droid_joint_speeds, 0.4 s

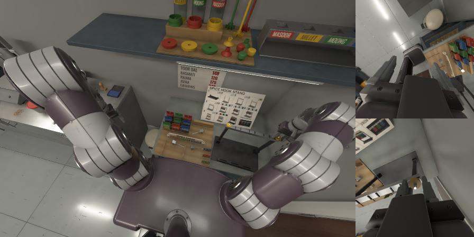R joints 37 44 24 70 1 42 -22, 446 -476 285, 1 1 -100, -27 -96 -1, 38. L joints 50 3 29 115 0 34 -1, 254 421 392, 0 1 -100, 76 -65 0, 94. Torso joints 970. Base. Camera 9 16 982, 52 13 -85, 24 -97 0

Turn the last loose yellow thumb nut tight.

[0.00, -0.01, 0.01, 0.01, -0.02, -0.02, -0.05, 1.00, 0.00, 0.00, 0.00, 0.00, 0.00, 0.00, 0.00, 0.00, 0.000, 0.000, 0.000, 0.000]
